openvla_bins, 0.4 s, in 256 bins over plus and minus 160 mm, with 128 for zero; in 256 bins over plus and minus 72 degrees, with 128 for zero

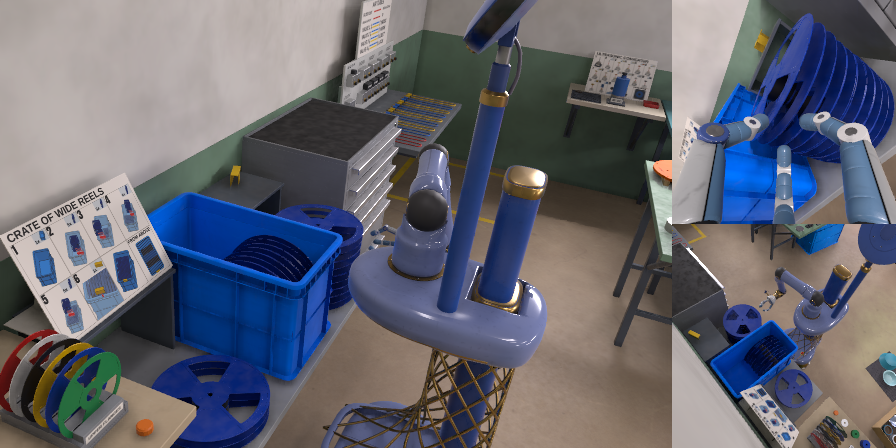R 136 60 2111, -93 -8 36, 8 91 40, 41, tips 0 -28 147, 25 14 146, -25 14 146. Base. Camera 1293, 10 -88 -47

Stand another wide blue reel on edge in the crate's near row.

118 127 130 128 128 128 53 128 135 128 124 126 128 132 126 128 128 128 128
